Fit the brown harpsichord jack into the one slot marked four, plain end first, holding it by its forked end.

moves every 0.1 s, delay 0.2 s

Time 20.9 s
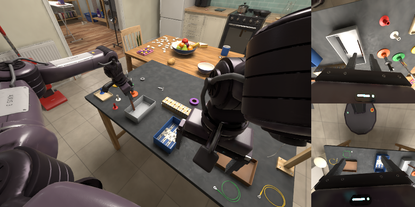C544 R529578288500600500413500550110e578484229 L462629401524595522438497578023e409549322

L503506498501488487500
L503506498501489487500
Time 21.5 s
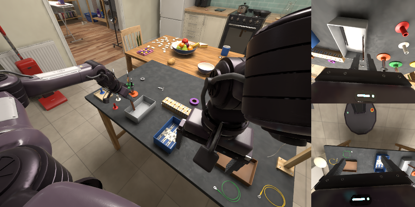C544 R529578288500600500413500550110e579484229 L464634401542585532422516560020e400552315

hold
hold
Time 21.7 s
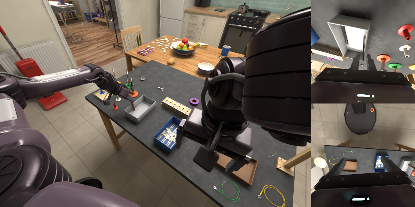C544 R529578288500600500413500550110e579484229 L464635401544584533421519558020e400553314

L500499498
hold
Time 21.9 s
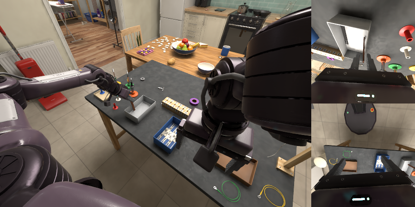C544 R529578288500600500413500550110e579484229 L464635401544584533421519558020e400553314

hold
hold
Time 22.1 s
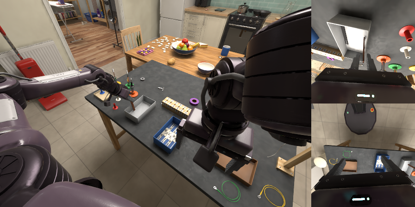C544 R529578288500600500413500550110e579484229 L464635401544584533421519558020e400553314

L500499499500500500480
hold
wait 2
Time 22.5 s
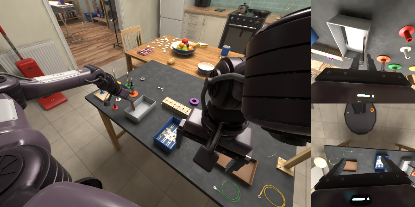C544 R529578288500600500413500550110e579484229 L464635401544584533421519558020e400553314

hold
hold
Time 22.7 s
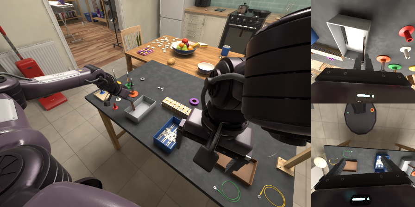C544 R529578288500600500413500550110e579484229 L464635401544584533421519558004e400553314

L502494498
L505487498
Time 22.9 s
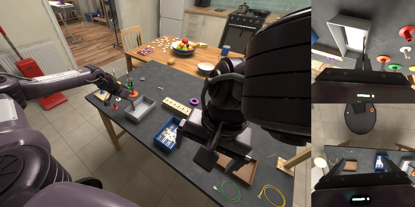C544 R529578288500600500413500550110e579484229 L464635401544584533421519558003e400553314

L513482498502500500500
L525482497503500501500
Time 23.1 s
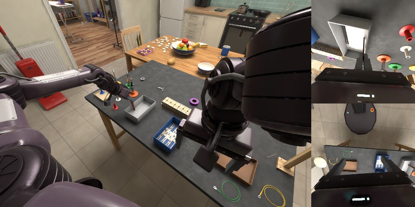C544 R529578288500600500413500550110e579484229 L465633401544584533421519558004e400552314

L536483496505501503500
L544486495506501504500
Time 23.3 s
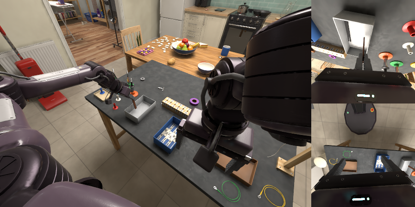C544 R529578288500600500413500550110e579484229 L470629401544583535421517559004e401552315

L548488495505501503500
L549490495505501502500e523497520
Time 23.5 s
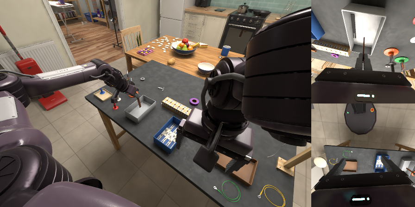C544 R529578288500600500413500550110e579484229 L480626400542583538421512560003e403552318

L548492496505501502500e526496520
L548492496505501502500
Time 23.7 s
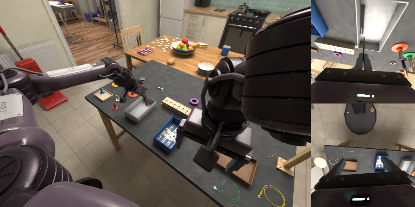C544 R529578288500600500413500550110e578484229 L490624399540582540421509561003e408551322

L549492495504501502500
L549493496504501502500
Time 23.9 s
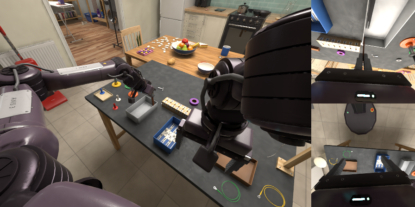C544 R529578288500600500413500550110e578484229 L501623399539581543422505562003e414551326

L549494496505501502500
L549496495505501503500e542497516
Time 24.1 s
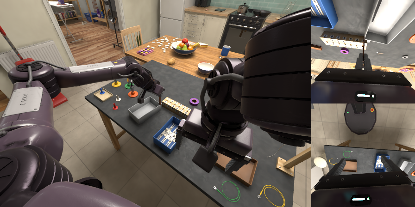C544 R529578288500600500413500550110e578484229 L512621398538580545422502562003e422551330

L543497495505500503500
L535499496505500502500
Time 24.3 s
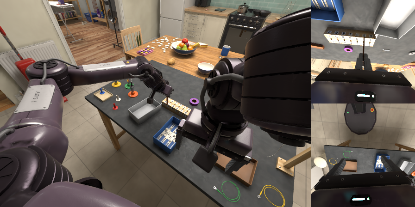C544 R529578288500600500413500550110e578484229 L523621397537580548422498563003e430550333

L525501496503501501500
L515503497502501500500
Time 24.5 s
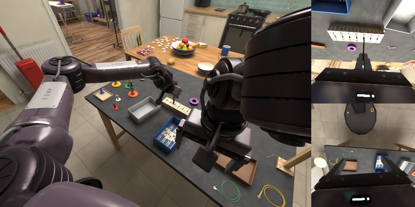C544 R529578288500600500413500550110e578484229 L531621397535579551422494563003e437550335

L507503498
hold
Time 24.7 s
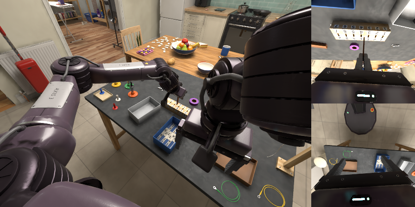C544 R528578288500600500413500550110e578484229 L535622396536578552423493563003e440551336

hold
hold
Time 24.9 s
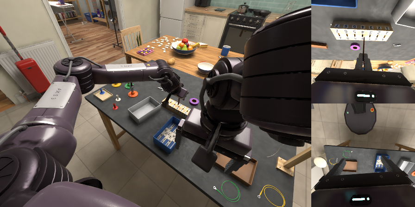C544 R528578288500600500413500550110e578484229 L535622396536578552423493563003e441551336

L500499498500500501500
hold
hold
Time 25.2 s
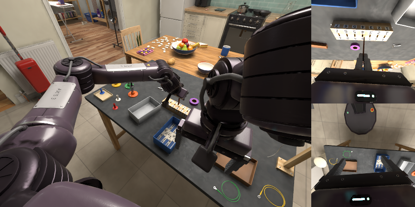C544 R528578288500600500413500550110e578484229 L535622396536578552423493563003e441551336

hold
hold
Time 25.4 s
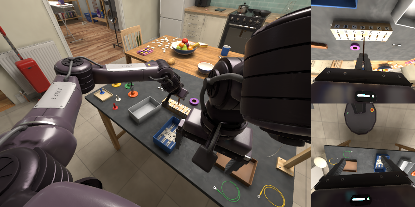C544 R528578288500600500413500550110e578484229 L535622396535578552423493563003e441551336

L502502497
L503505496
L502504496
L501502497
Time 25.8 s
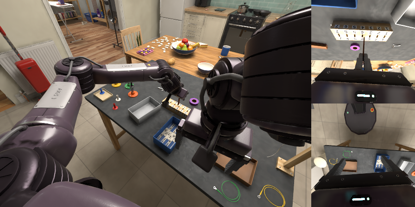C544 R529578288500600500413500550110e578484229 L536623396535578552423493563003e442552336

L501502498
hold
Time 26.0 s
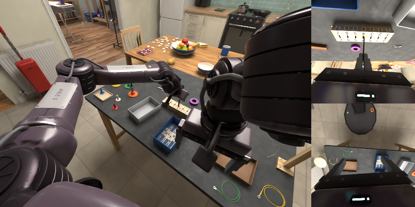C544 R528578288500600500413500550110e578484229 L536624395535578552423493563003e442552336

L501500498
L501500497
